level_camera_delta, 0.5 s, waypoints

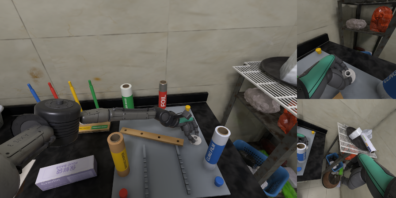R 399 223 154, 0 100 0, 45 0 89, 11, tips 14 28 124, 15 65 125, 7 44 74, -10 41 66, -22 39 60. L 193 532 419, 45 82 -34, -60 0 -80, 11, tips 15 -29 124, 15 -65 125, 7 -43 68, -10 -41 61, -21 -40 55. Base. Head 19 32. Camera 1354, -2 60 80, 100 3 0

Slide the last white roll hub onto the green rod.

R500500500500500500501t499500500i500500501m500500500r500500499l500500500 L467444509500485500489t500496499i500504499m500500500r500500500l500500500 B500500500
